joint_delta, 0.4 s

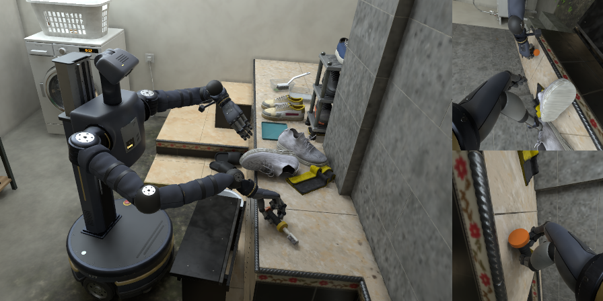R joints 79 22 -81 69 36 -48 4, 774 -108 697, 53 -38 -76, 68 73 11, 27, tips 15 26 124, 23 69 125, 6 68 124, -10 42 57, -22 41 52. L joints 80 55 -54 121 65 -75 -18, 553 199 870, 62 29 -73, -42 91 1, 96, tips 15 12 123, 21 -106 124, 4 -107 125, -12 -107 122, -27 -101 104. Torso joints 401. Base. Camera 827 -1069 1564, -22 82 -53, 95 30 6

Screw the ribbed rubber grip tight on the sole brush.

R370548587593162587747503t500499500i500501500m500502501r500499507l501498505 L500500500500499500500500t500500500i500499500m500500500r500500500l500497498 B500500500
